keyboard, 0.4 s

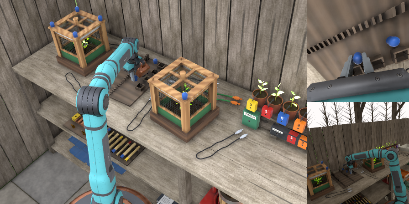R -224 1400 1694, 0 100 0, 71 0 70, 24. Base. Camera 2298, -6 69 73, 100 9 0

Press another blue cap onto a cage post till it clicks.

> d40 r79 s30 x15
